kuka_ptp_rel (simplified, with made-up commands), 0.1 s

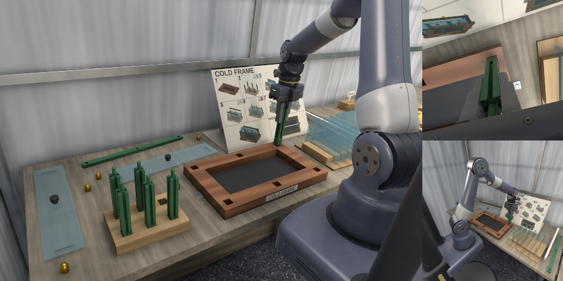R joints 18 32 90 0 58 -18, 479 -137 136, 0 0 -100, -1 -100 0, 19. Torso joints 535. Base. Camera -154 569 504, 74 -49 -46, -53 -85 6

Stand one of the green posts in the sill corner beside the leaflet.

PTP_REL {A1 -0.05, A2 0.44, A3 0.44, A4 0.00, A5 -0.89, A6 0.06}
GRIP(0.0)
